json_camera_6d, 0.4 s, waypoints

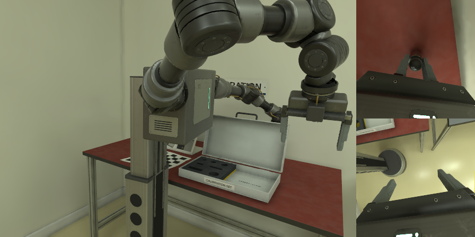R 324 54 588, 13 87 47, 87 12 -47, 110. L 627 247 1590, -3 98 19, 95 -3 32, 33. Base. Camera 553, 3 -98 -19
{"right": {"position": [0.324, 0.054, 0.588], "rotation": [0.466, -0.472, 0.749, 0.875, 0.118, -0.470], "gripper": 0.110}, "left": {"position": [0.627, 0.247, 1.590], "rotation": [-0.323, -0.189, 0.927, 0.946, -0.029, 0.324], "gripper": 0.033}, "base": [0.000, 0.000, 0.000]}

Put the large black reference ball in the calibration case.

{"right": {"position": [0.324, 0.053, 0.588], "rotation": [0.466, -0.472, 0.749, 0.875, 0.118, -0.470], "gripper": 0.110}, "left": {"position": [0.645, 0.209, 1.511], "rotation": [-0.240, -0.197, 0.951, 0.968, 0.023, 0.249], "gripper": 0.023}, "base": [0.000, 0.000, 0.000]}
